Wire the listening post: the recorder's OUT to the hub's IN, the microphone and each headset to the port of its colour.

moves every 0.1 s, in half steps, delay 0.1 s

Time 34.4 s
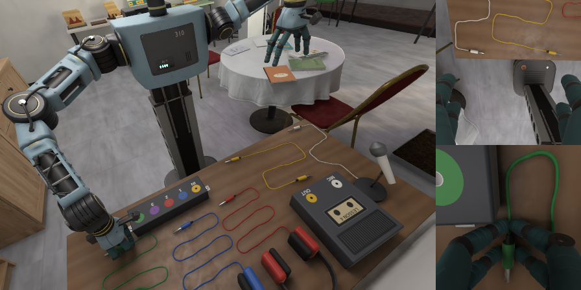C543 R415664312502600502548500413000t519494632i519509631m481514631r481485631e372570363 L551568420500600500414500448112t519566631i519434631m481434631r481566631e560528495

Rt500517490i500474485m500475488r500526487
Rt500526481i500460471m500462474r500539474
R500500500t500529478i500457465m500459469r500541469
R499488501
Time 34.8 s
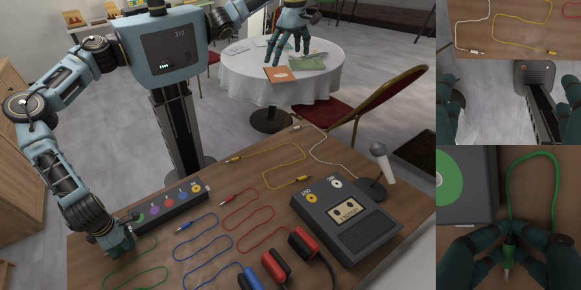C543 R415664312502600502548500413000t519497631i519508631m481512630r481488630e372570363 L551568420500600500414500448112t519566631i519434631m481434631r481566631e560528495

R499474501t500527480
R499450501
R500428503
R500408503
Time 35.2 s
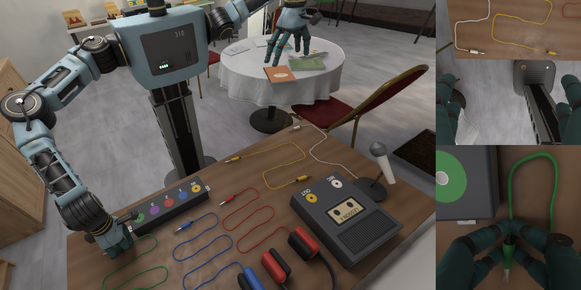C543 R415661312503600502549500413000t519498630i519507631m481512630r481488630e370569363 L551568420500600500414500448112t519566631i519434631m481434631r481566631e560528495

R500402503
R499426501
R499458501
R499484501
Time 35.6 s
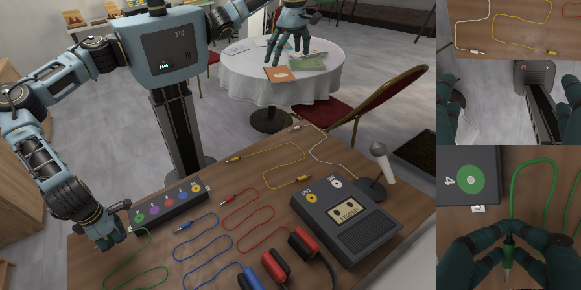C543 R415645312503600501549500413000t519498630i519507631m481512630r481488630e365563365 L551568420500600500414500448112t519566631i519434631m481434631r481566631e560528495

hold
hold
hold
hold
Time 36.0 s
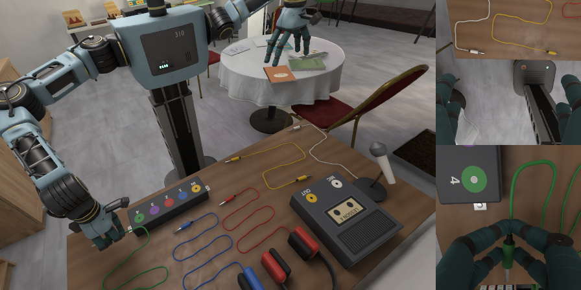C543 R415644312503600502549500413000t519498630i519507631m481512630r481488630e365563365 L551568420500600500414500448112t519566631i519434631m481434631r481566631e560528495

R507500501497506492500
R514502499492510482500
R524504498487518469500
R530504497483524460500
R539502496480530448500
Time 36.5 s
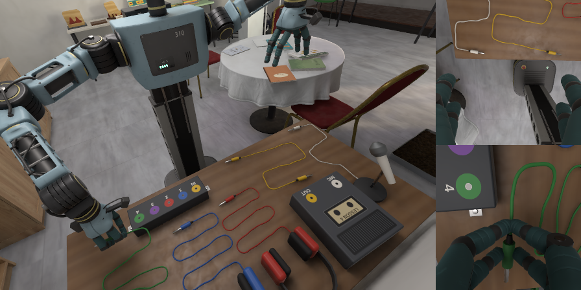C543 R418645311513599497543492410000t519498630i519507631m481512630r481488630e361564367 L551568420500600500414500448112t519566631i519434631m481434631r481566631e560528495

R545500495478534441500
R548498495478538436500
R548496498477540433500
R544492500476540432500
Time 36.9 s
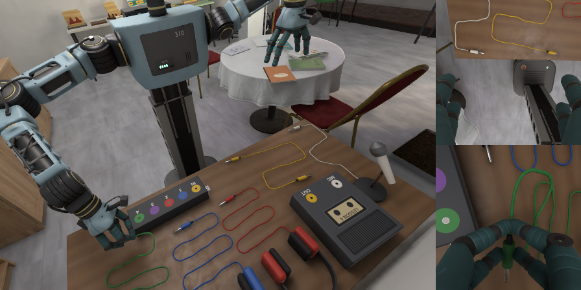C543 R426645310541589481519471406000t519498630i519507631m481512630r481488630e354565372 L551568420500600500414500448112t519566631i519434631m481434631r481566631e560528495

R541490503476540432500
R537486510477538430500
R532484516477538430500
R521480522479540432500
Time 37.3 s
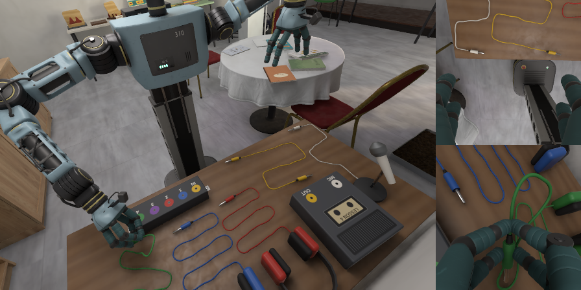C543 R432644310562569462490460409000t519498630i519507631m481512630r481488630e351566375 L551568420500600500414500448112t519566631i519434631m481434631r481566631e560528495

R511478529479542432500
R500472541480542433500
R489466550482542431500
R476460562483542433500
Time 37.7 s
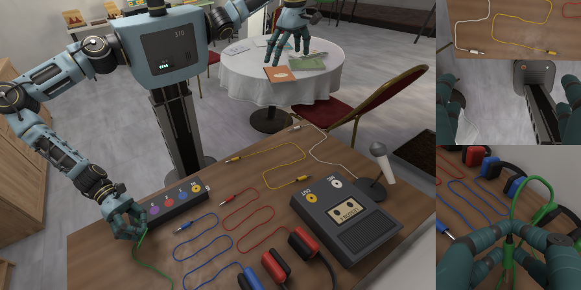C543 R435639314571534439451462422000t519498630i519507631m481512630r481488630e348569378 L551568420500600500414500448112t519566631i519434631m481434631r481566631e560528495

R462456571487544434500
R451460574492542438500
R445468572496538445500
R451486559502530456500
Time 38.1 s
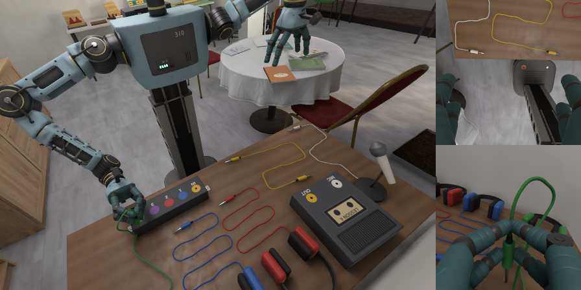C543 R430633322563508423426477437000t519498630i519507631m481512630r481488630e347571380 L551568420500600500414500448112t519566631i519434631m481434631r481566631e560528495

R462500544506524467500
R478506526
hold
hold
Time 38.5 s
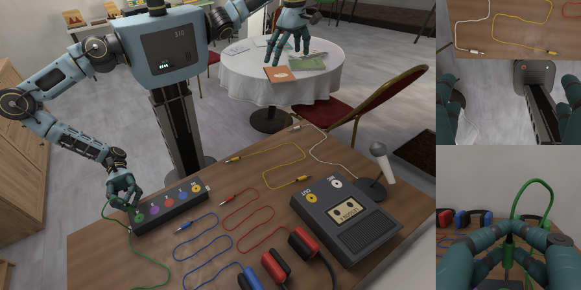C543 R423631330551498414414496449000t519498630i519507631m481512630r481488630e347573381 L551568420500600500414500448112t519566631i519434631m481434631r481566631e560528495

hold
hold
hold
hold
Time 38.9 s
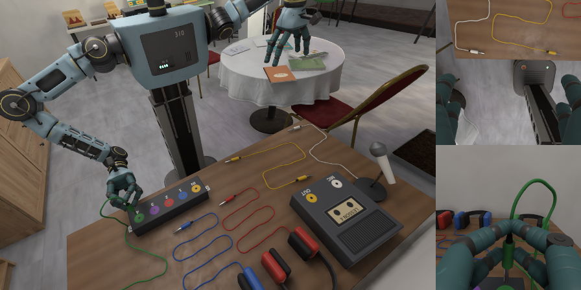C543 R423632331551498414414496449000t519498630i519507631m481512630r481488630e347573381 L551568420500600500414500448112t519566631i519434631m481434631r481566631e560528495

hold
R499502501
R500512503
R500524503
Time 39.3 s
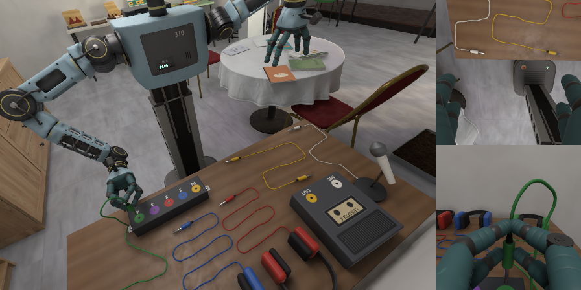C543 R423632330551498414414496449000t519498630i519507631m481512630r481488630e347574381 L551568420500600500414500448112t519566631i519434631m481434631r481566631e560528495

R500532503
R500532503
R500528503
R500522503
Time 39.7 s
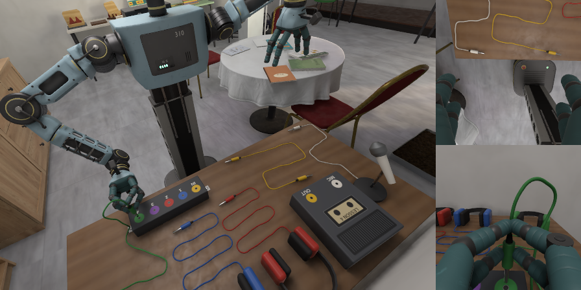C543 R423637331551498414414496449000t519498630i519508631m481512630r481488630e349577380 L551568420500600500414500448112t519566631i519434631m481434631r481566631e560528495

R499518504
R500516506
R500518506
R500522506
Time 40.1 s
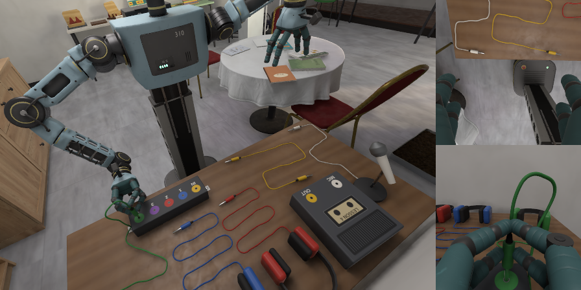C543 R423640331551498414414496449000t519498630i519507631m481512630r481488630e350580380 L551568420500600500414500448112t519566631i519434631m481434631r481566631e560528495

R500528503501500499500e517520491
R501532501
R501534499
R500534500
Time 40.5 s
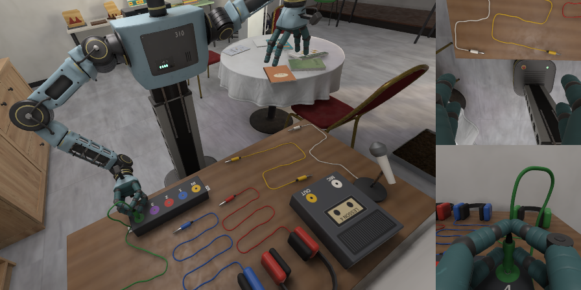C543 R423643331551497414414497449000t519498630i519507631m481512630r481488630e352582379 L551568420500600500414500448112t519566631i519434631m481434631r481566631e560528495

R500534500
R500526500
R499522501
hold
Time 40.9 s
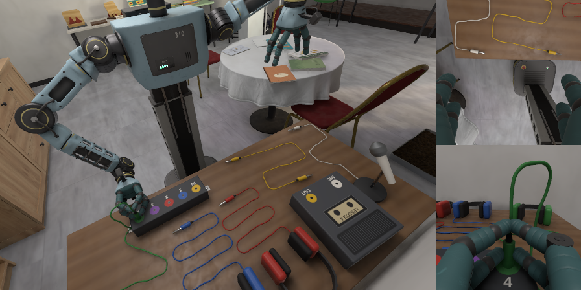C543 R423646331551496414414497449000t519498630i519507631m481512630r481488630e354584379 L551567421500600500414500448112t519566631i519434631m481434631r481566631e560528494

hold
hold
hold
R500522500
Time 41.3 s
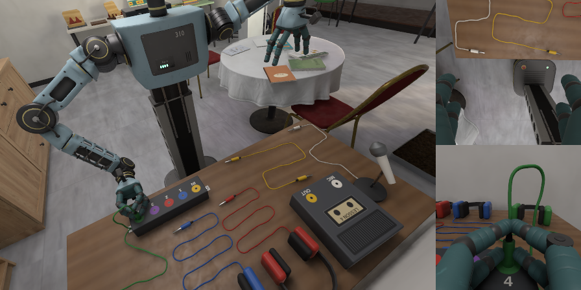C543 R423646331551495414414496449000t519498630i519507631m481512630r481488630e354585379 L551568421500600500414500448112t519566631i519434631m481434631r481566631e560528494

R500524500
hold
R499526499
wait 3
R499512501
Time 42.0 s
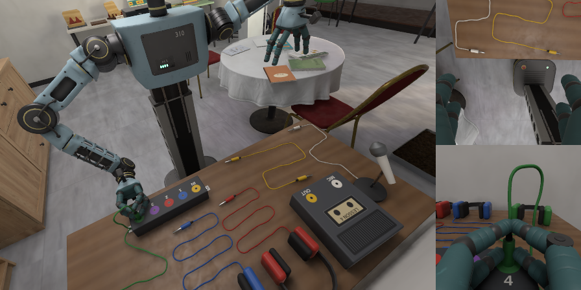C543 R423646331551495414414496449000t519499630i519507631m481512630r481488630e355585378 L551567421500600500414500448112t519566631i519434631m481434631r481566631e560528494

R497500503
R497496503
R497496503t499526481i500460466m500460470r500539470
R497496503t499517488i500469478m500469480r500531480
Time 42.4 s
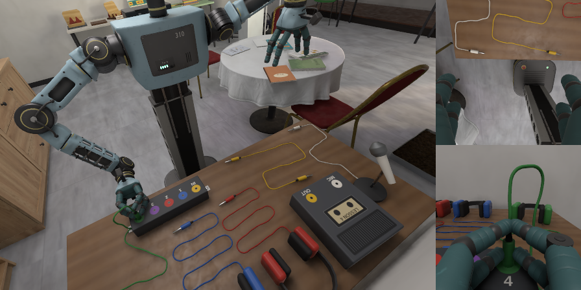C543 R423646331551497414414497449000t519498630i519507631m481512630r481488630e354584379 L551568420500600500414500448112t519566631i519434631m481434631r481566631e560528494

Rt500498498i500492494m500489495r500511495
Rt500484501i500510499m500506500r500494500
Rt500482502i500513501m500508501r500492501
Rm500508501r500492501
